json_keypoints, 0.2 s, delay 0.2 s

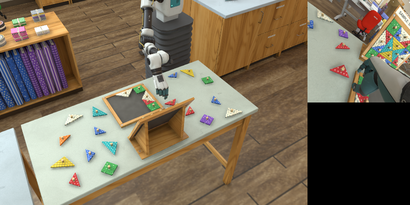R 594 -454 76, -1 0 -100, 99 -17 -1, 22, tips 15 21 124, 15 73 125, 6 43 74, -10 40 66, -22 40 59. Base. Camera 1652 -1158 1182, -63 38 -68, 53 85 -2
{"arm": {"points": [595.1, -454.0, 195.6, 573.5, -450.4, 75.8, 615.2, -457.4, 75.5], "thumb": [14.9, 20.9, 124.2], "index": [15.4, 72.9, 125.2], "middle": [6.3, 43.5, 73.7], "ring": [-9.9, 40.1, 65.8], "little": [-21.6, 39.9, 59.0]}, "base": [0.0, 0.0, 0.000]}

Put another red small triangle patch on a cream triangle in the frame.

{"arm": {"points": [622.2, -408.9, 181.3, 600.7, -405.3, 61.4, 642.2, -412.4, 61.2], "thumb": [14.9, 20.8, 123.9], "index": [15.3, 72.6, 125.2], "middle": [6.3, 43.6, 73.9], "ring": [-9.9, 40.1, 65.9], "little": [-21.5, 40.0, 59.0]}, "base": [0.1, -0.2, 0.000]}
